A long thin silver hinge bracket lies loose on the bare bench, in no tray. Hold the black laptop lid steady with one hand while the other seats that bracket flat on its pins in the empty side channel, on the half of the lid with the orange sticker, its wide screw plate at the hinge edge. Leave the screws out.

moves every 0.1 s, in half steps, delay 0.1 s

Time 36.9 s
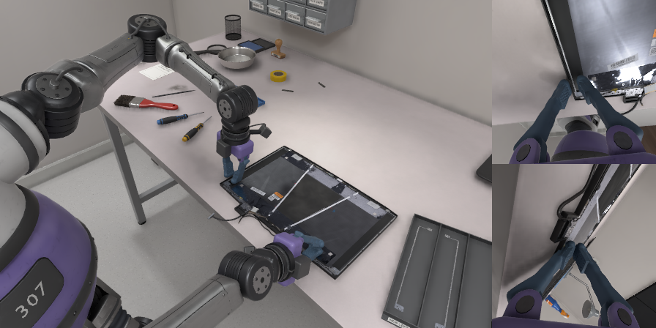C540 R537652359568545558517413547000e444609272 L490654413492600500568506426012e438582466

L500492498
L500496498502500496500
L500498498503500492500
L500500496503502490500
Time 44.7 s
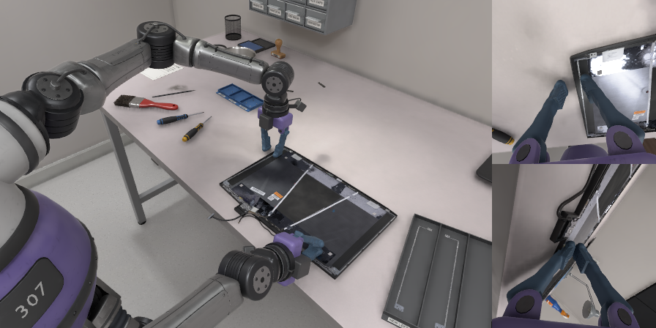C540 R537652359567545558517414547000e444609272 L517654440497600497571500430024e443586464

L500502502
hold
hold
hold
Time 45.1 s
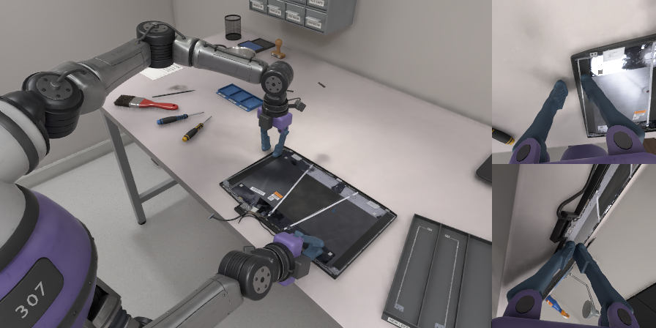C540 R537652359567545558517414547000e444609272 L517654441497600497571500430024e443586464

hold
hold
L502504502
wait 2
L502504500
L502504498
L497504494
L491504489
L488504486
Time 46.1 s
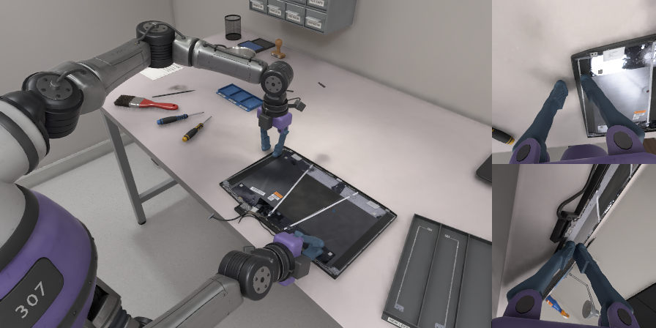C540 R537652359567545558517414547000e444609272 L516654440497600497572500430024e443585464

L486504486
L486502486
L486502486
L487502488
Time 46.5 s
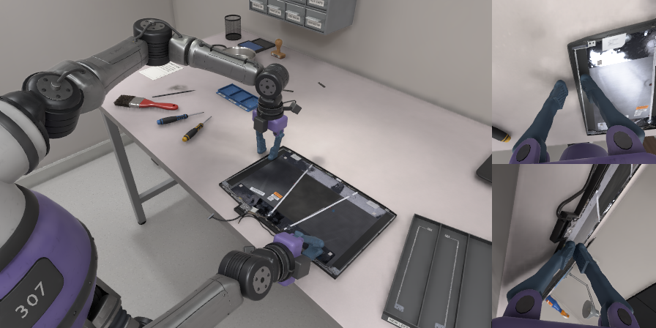C540 R537652359567545558517414547000e444609272 L513654437497600497571500430024e441584465

L487504488
hold
L498502498
hold
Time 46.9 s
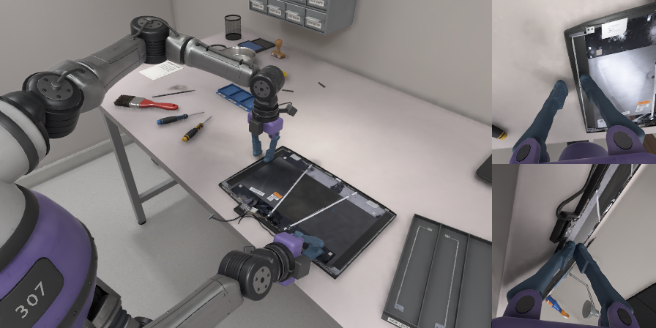C540 R537652359568545558517414547000e444609272 L510654435497600497572500430024e439583466

hold
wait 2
L500502502
hold
L500502502
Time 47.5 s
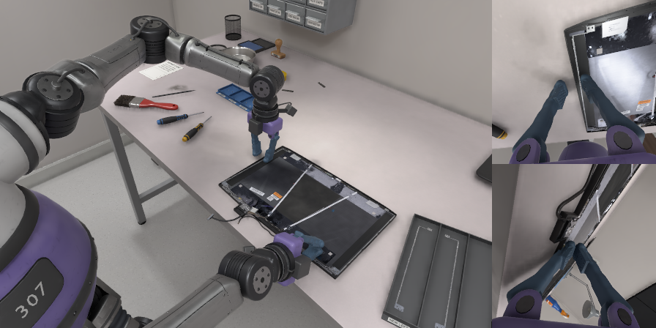C540 R537652359567545558517414547000e444609272 L510654435497600497571500430024e439583466

hold
L500502502
L500502504
hold
hold
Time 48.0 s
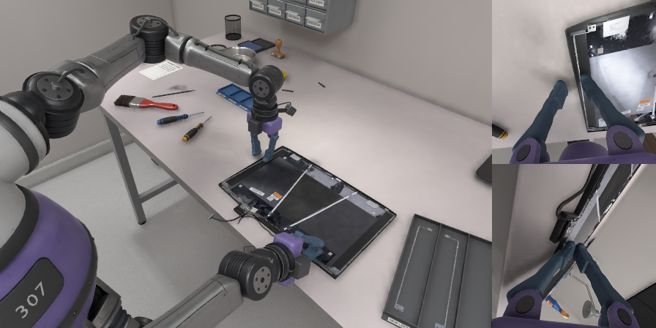C540 R537652359567545558517414547000e444609272 L510654435497600497571500430024e439583466

L500504502
hold
hold
hold
L496504498
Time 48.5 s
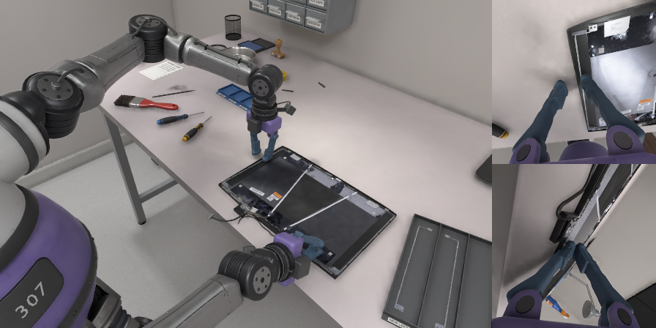C540 R537652359567545558517414547000e444609272 L510654436497600496571500430024e438582466

L491504491
L478506479
L467506470
L464502467
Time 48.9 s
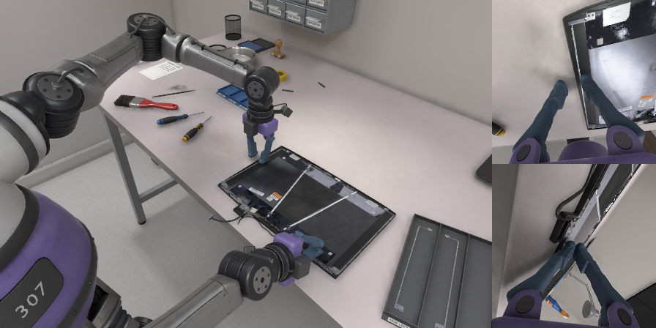C540 R537652359568545558517413547000e444609272 L506654432497600497571500430024e437582467

L467502470
L478502479
L489502489
L497502496
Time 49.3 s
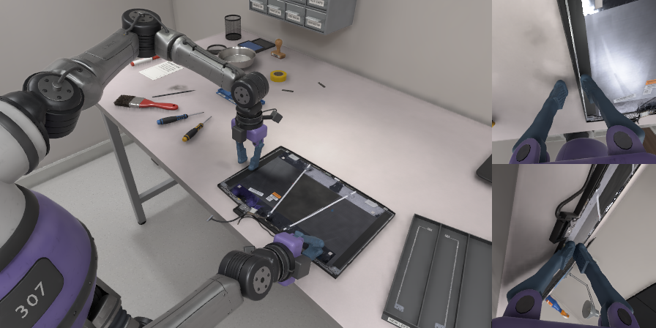C540 R537652359568545558517414547000e444609272 L500654427497600497571500430024e434579467

hold
L500500502
hold
L500502502
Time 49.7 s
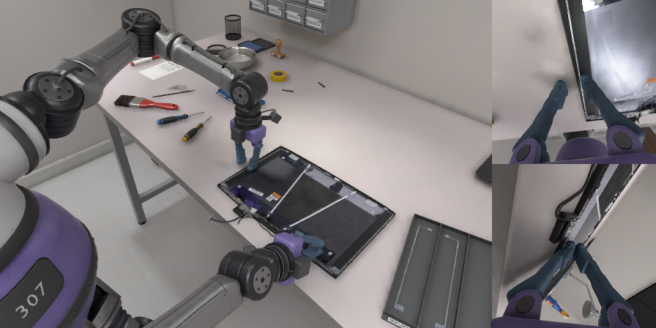C540 R537652359567545558517414547000e444609272 L499654427497600497571500430025e434579467

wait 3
L500502502
hold
L500502504
hold
hold
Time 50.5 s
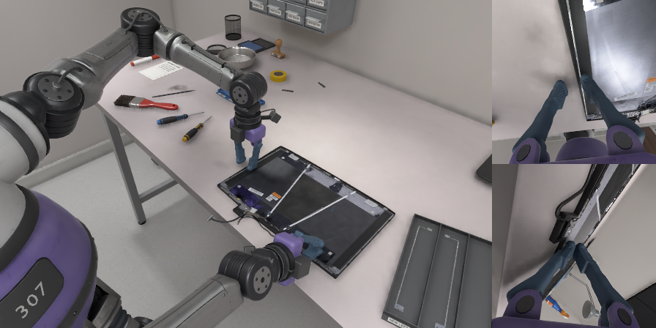C540 R537652359567545558517413547000e444609272 L499654427497600496571500430025e434579468

hold
hold
L501502504
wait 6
L501500504
hold
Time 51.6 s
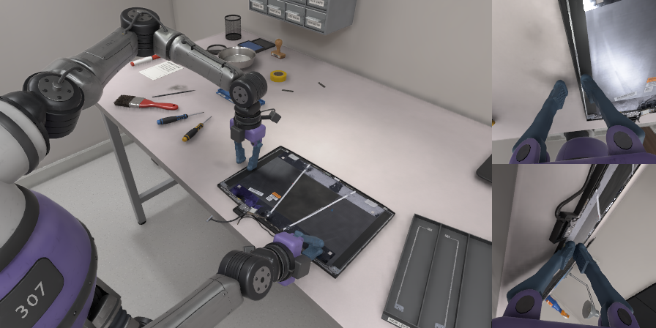C540 R537652359567545558517413547000e444609272 L499654427497600496571500430025e434579468

hold
hold
hold
hold
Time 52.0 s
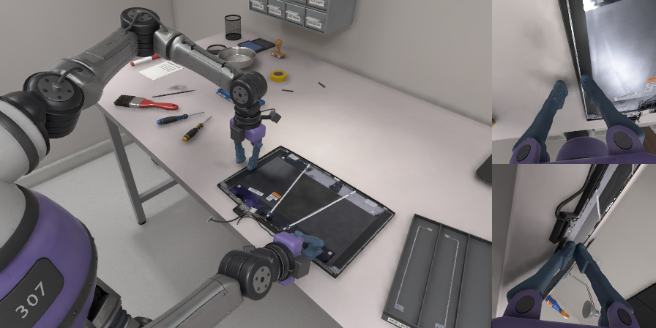C540 R537652359567545558517413547000e444609272 L499654427496600496571500430025e434579468

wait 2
L504500499
L509502495
R502504496 L512502498
R500494498 L517500506
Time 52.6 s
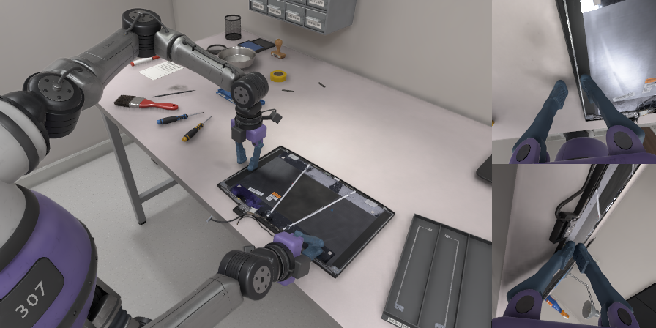C540 R537652359567545558517414547000e444609272 L500654426496600497571500430024e434579467

R492486503 L528496520500498500500
R483480510504502502500 L537494529
R487486508518512514500 L548494538500498500500
R498496504535524528500 L553496543500498500500
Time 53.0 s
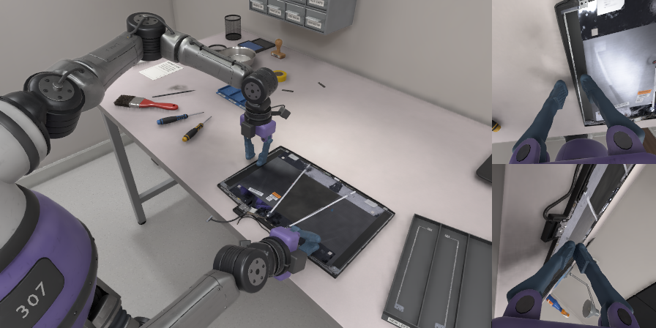C540 R534649360567546558520413545000e444609270 L507653431496600496572500431024e437581467

R502500500547532540500 L548498536500498500500
R500500500555536547500 L539498529
R500500500558540550500 L529500524
R500500500560540550500 L524506519
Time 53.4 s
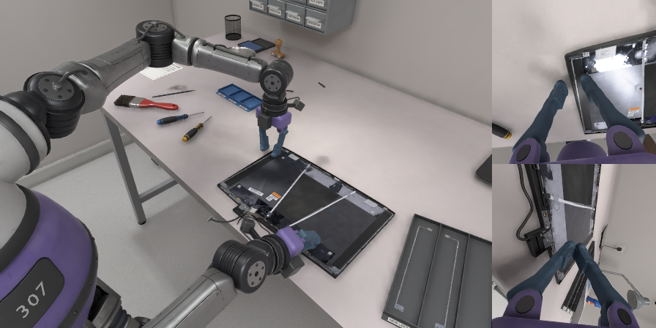C540 R534648360567546558555416503000e441616271 L516652439496600496573500432024e442585465

R500502500562540552500 L516508514
R500502500560542552500e484526516 L509506507
R500500500558542550500e495508505 L504506502
R500500500557538547540e500502500 L502506500
